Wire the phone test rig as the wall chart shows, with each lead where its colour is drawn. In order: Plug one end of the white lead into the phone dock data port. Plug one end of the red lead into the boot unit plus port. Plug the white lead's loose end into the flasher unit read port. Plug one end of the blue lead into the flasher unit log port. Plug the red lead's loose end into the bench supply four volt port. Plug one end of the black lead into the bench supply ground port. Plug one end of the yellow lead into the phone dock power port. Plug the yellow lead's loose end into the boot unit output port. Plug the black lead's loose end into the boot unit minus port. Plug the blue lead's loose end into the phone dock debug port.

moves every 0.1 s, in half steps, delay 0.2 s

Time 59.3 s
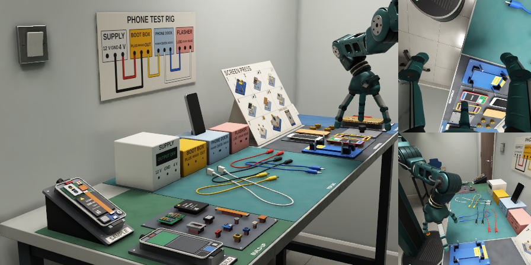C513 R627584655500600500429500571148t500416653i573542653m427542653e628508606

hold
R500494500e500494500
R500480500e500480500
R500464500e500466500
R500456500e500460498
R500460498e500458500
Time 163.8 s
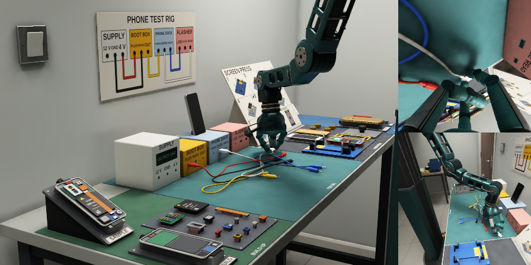C513 R561610680509586550498450586025t500527613i513507655m483510652e579528609

Rt500494505i506503500
Rt500497503i502501500
Rt500499500i499499499
Rt500503496
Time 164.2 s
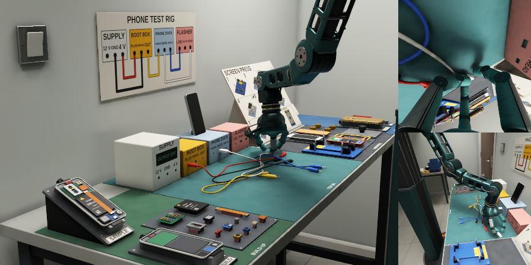C513 R561610680509586550498450587024t500505644i525514654m477513653e579528609

Rt500503496
Rt500503496
hold
Rt500501498
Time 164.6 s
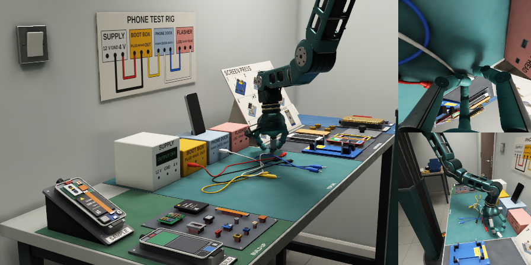C513 R561610680509586550498450587024t500506641i524514653m476514653e579528609

hold
R500500502506506504500
R502500506512512505500
R502500506519516507500i500500499
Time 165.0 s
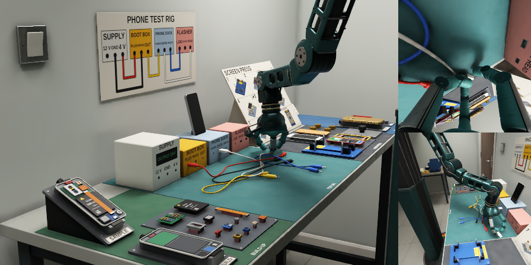C513 R561610680509586550498450586025t500508638i524514653m476514653e579528609

R501498510521518508500
R500502506519516507500
R500504506516512505500t500499501
R500510502510506501500
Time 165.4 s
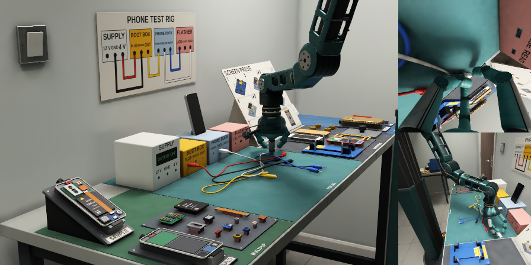C513 R561610682511579560511439578025t500508638i524514652m476514653e580530605

R500514502506502500500t500499501
Rt500500498
R500506502502500500500t500499496
Rt500497498
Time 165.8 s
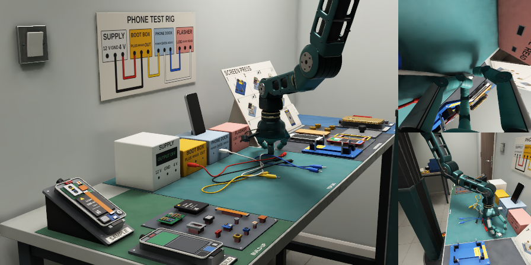C513 R561611682513575565515434574026t500509637i524514652m476514653e581531602

Rt500495498
Rt500494500
Rt500493500
Rt500495499
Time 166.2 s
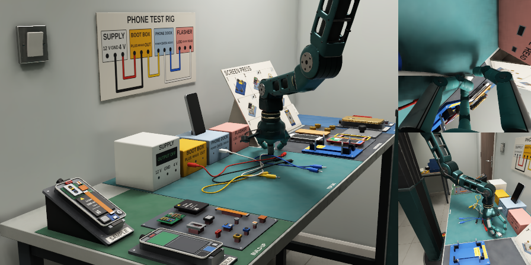C513 R561611682513575565515433573026t500509631i524514652m476514653e581531602

Rt500497499
Rt500499501
Rt500501503
Rt500502506i491495501m508495500
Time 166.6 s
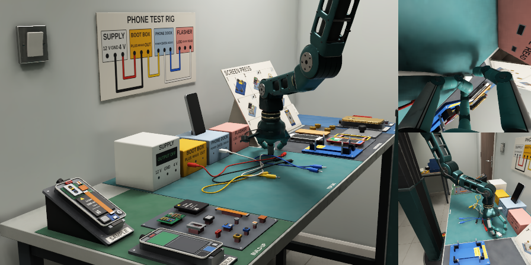C513 R561611683513575565515434573024t500507626i524514652m476514653e581531602

Rt500503508i490494502m511493501
Rt500502508i489493500m512493500
Rt500499508i487492498m513493498
Rt500497506i486492497m514492497
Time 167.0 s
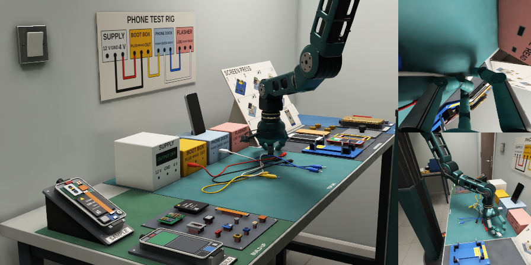C513 R561611682513575565515433573017t500510633i518510654m482510654e581531602

Rt500495503i485491496m515491496
Rt500493500i484491494m515491495
Rt500496498m515491493
Rt500499501
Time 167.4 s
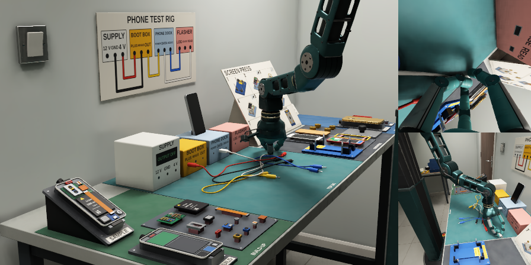C513 R561611683513574566515433573010t500507639i513508656m485509657e581531602

hold
hold
Rt500502498
Rt500501496
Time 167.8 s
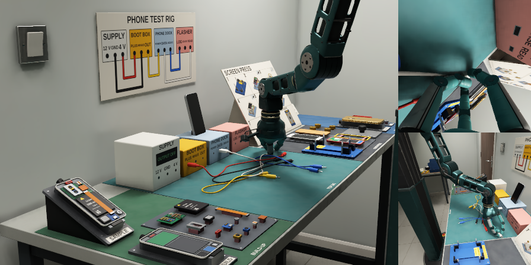C513 R561611683513574566515433573009t500507638i513508656m485509657e581531602

Rt500498498
R504498500t500501497
R506484500t500501501
R506474500
R504472498
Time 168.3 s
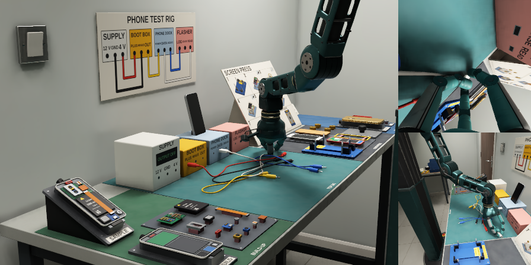C513 R561610682513574566515433573010t500507635i513508657m485508657e581531602

R502482498
hold
R500500500
hold
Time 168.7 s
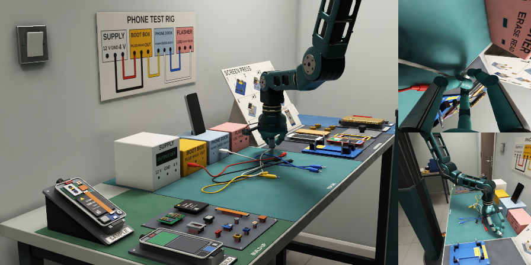C513 R562606682513575565515434573010t500508636i513508657m485508657e582532600

Rt500509492
Rt500519481
Rt500518478
Rt500511482
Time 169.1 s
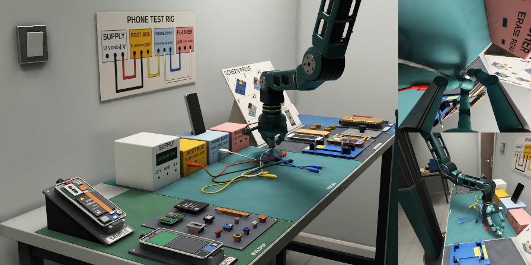C513 R562606682513575565515434573012t500511634i513508657m485508657e582532599

Rt500504488
hold
hold
hold
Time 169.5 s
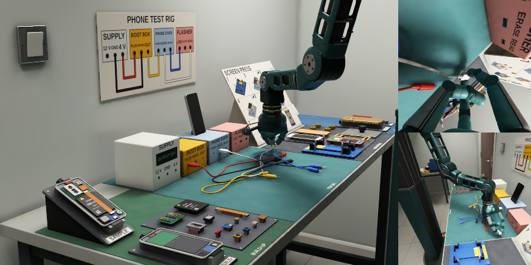C513 R562606682513575565515434573024t500529610i513508657m485508657e582532599

hold
hold
R509494517498494500500
R519490535496486500500
R526488550496480500500
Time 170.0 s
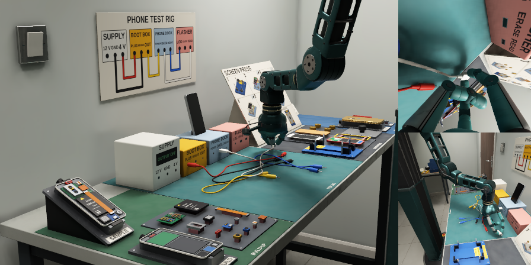C513 R562606682513575565515434573024t500530607i513508657m485508657e582532599

R530490556496474500500
R533492560496466500500
R530494556496460500500
R519494541498454500500
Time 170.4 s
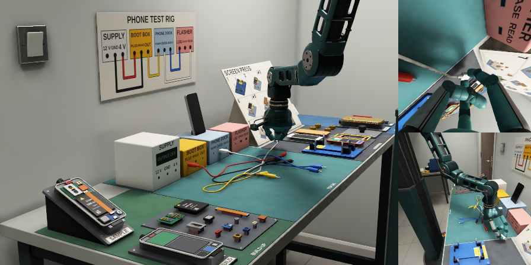C513 R567604691504577564504436576024t500529607i513508657m485508657e583529607

R503494518498450498500
R490496495498446498500
R478498478498446498500
R467500466500448498500
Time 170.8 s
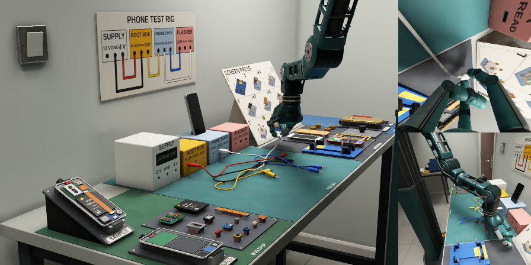C513 R570602700483578560479437575024t500530607i513508657m485508657e586525616

R461502461502448498500
R456504453504448498500
R450506450504452496500
R448510456504460498500
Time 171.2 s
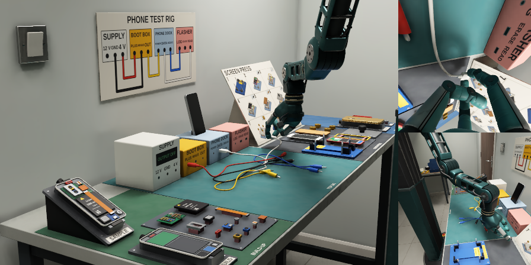C513 R564602694463579549451438562024t500529607i513508657m485508657e587527614

R447512468504468498500
R453510492504482500500
R462510507502492500500
R479506512
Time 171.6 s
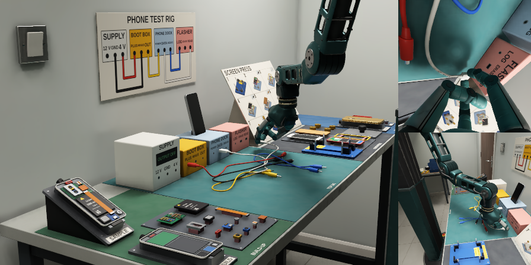C513 R553604684451578538434438542024t500529607i513508657m485508657e585529608

hold
hold
hold
hold
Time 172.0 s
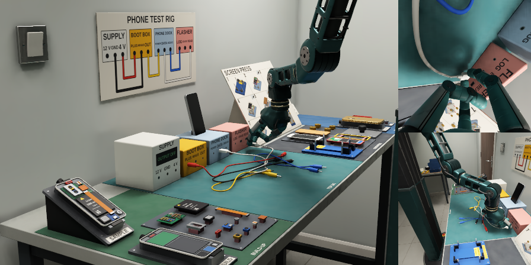C513 R547606685450578537432438539024t500529607i513508657m485508657e582528611

hold
R503496512
R508490521
R508488525
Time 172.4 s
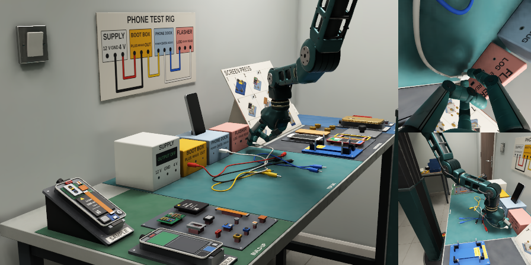C513 R547605685450578537432438539024t500529607i513508657m485508657e582528611

R504490520
R497492516
R491498509
R486500507
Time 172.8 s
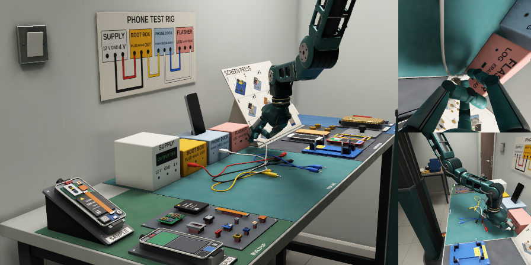C513 R549603690449578537432437539024t500530607i513508657m485508657e582525615

R488500507
R492500507500498502500
hold
R494500504
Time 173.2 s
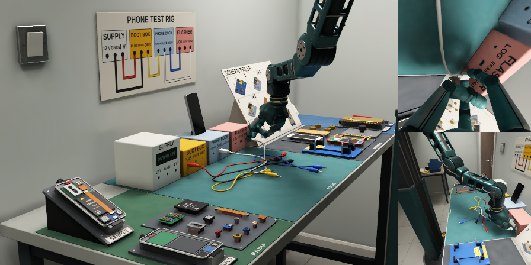C513 R547603691450578537432438539024t500529607i513508657m486508657e581524618

hold
hold
hold
R494498504
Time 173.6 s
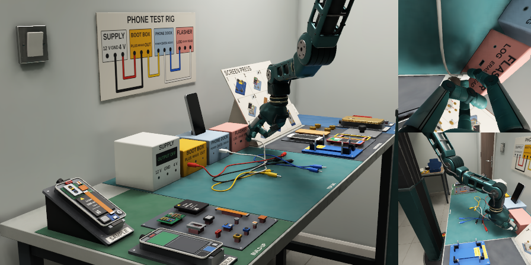C513 R547603691449578536432437539024t500530607i513508657m486508657e581524618

R489498509
R483500511
hold
hold
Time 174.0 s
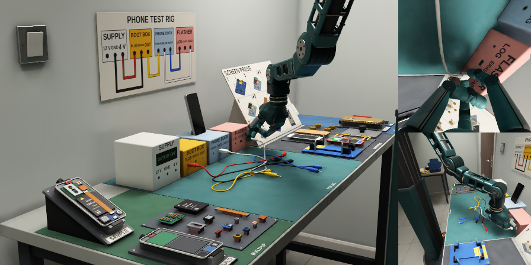C513 R547603692449578536432438539024t500529607i513508657m486508657e581523618

R490500507
R492500507
hold
hold
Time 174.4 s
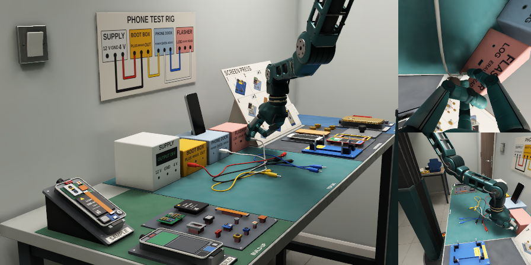C513 R546603692449578536432437539024t500529607i513508657m486508657e580523619

R494500504
R498500502
hold
hold
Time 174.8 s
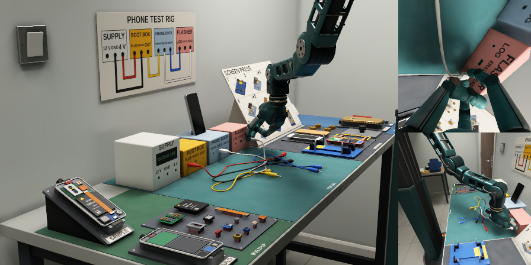C513 R546603692449578536432437539024t500529607i513508657m486508657e580523619

hold
Ri504502500m496503500
Ri512507500m488507500
Ri510506499m490506499
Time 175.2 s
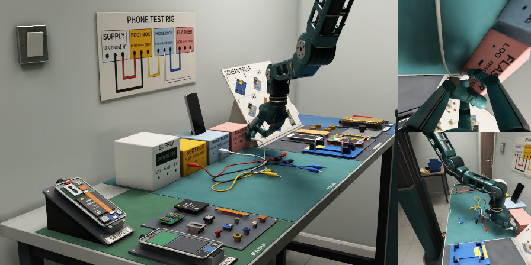C513 R546603692449578536432437539024t500529607i513508657m486508657e581524618

Ri510506499m491505499
Ri503502498m497502498
Rm499501498
R500500500i499499499m501499499
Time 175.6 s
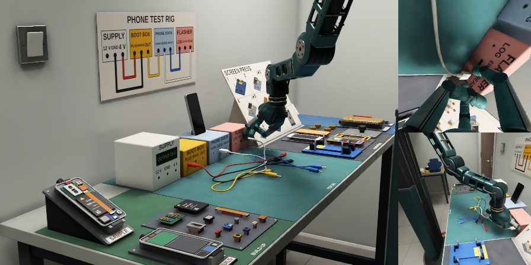C513 R546603692449578537432437539040t500530607i523514655m476514655e581523618

hold
Ri499500499m501499499
hold
Ri500500499m500500499
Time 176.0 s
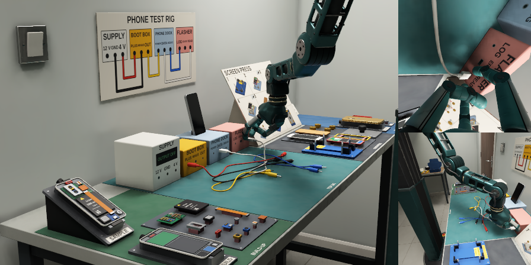C513 R546603692449578537433437539039t500529607i523513654m476514654e581523618

hold
R502500498
R510506493496500498500
R519510489492500497500
R523510488490498497500
R523510488492498499500
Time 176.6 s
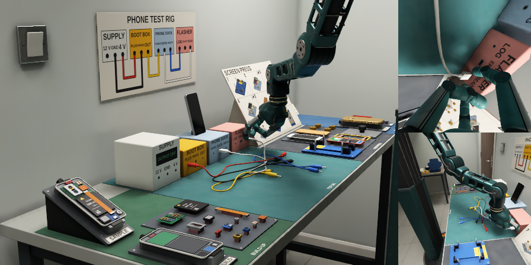C513 R547603691449578536432438539039t500529607i523513653m477513653e581524618

R513508491
R504504496498500500500
hold
hold
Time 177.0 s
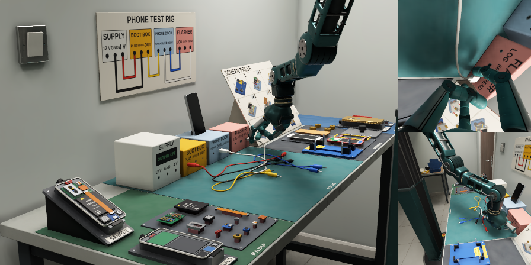C513 R551606689450581531431441542039t500529607i523513653m477513653e582523619

Ri491495500m509495500
Ri488493500m512493500
Rm511494500
hold
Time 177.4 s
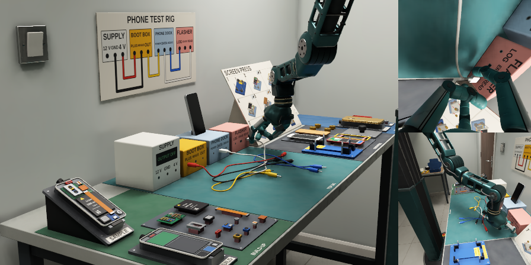C513 R551606689450581531431441542036t500529607i521512653m478513653e582523619

hold
hold
hold
hold
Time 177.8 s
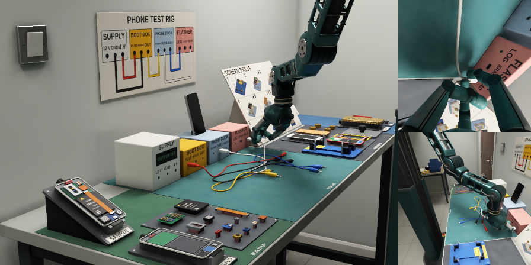C513 R551606689450581531431441542021t500530607i512507653m489507653e582523619

hold
Rt500500499
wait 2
R496498504t500500501
R491496509
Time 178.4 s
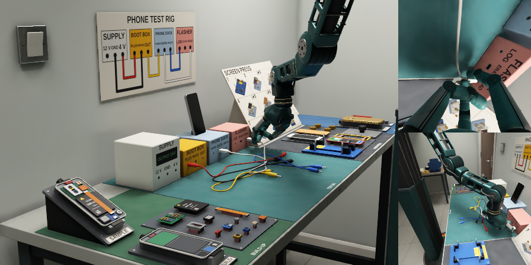C513 R551606689450581531431441542020t500529606i511507653m489506653e582523619

R487494509i499499499
R481494513m501500499
R477494516i498499499
R475492518502500500500t500500499
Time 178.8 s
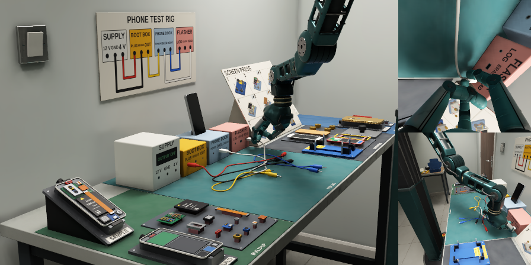C513 R551605689450581530431442543019t500529607i511506652m490506652e582522621

Ri500500501m497502502
Ri501501502m496502503
R489496511i502501503m495503504
R494496506
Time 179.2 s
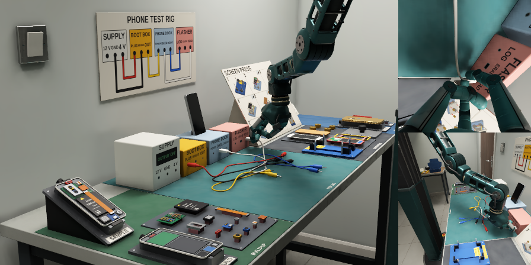C513 R549605690451582530430443543017t500529606i509505652m491505651e580521622

R496498504
R496498504i502501499m499501500
R496500504i502501498m499501499
Ri502501497m499501498
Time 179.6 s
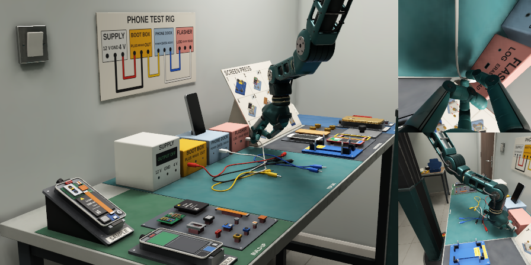C513 R550605690451581530431442543019t500529606i510506653m490506653e581522621

Ri502501498
Ri501501500m498501500
Rt500500499i510506499m489506500
Ri510506498m490506498
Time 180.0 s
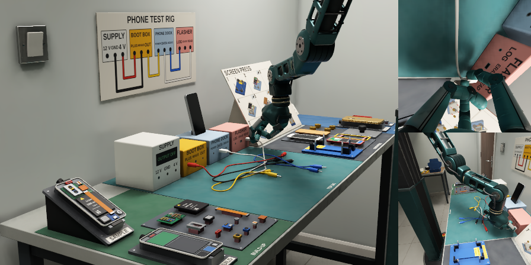C513 R550605690450581530431442542020t500529606i512507650m490506651e581522621

Ri510506498m490506498
Rt500500501i509505500m492505500
Ri503502503m496502503
Ri500500503m500500503
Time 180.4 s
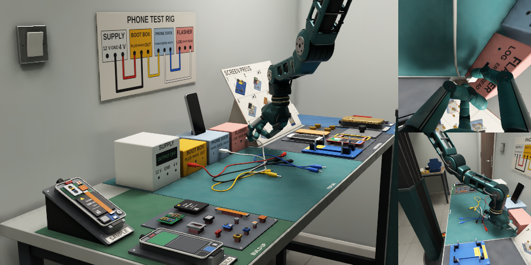C513 R549605691450581531431441542036t500529605i522513648m479512649e581521622

Ri497499503
hold
hold
hold
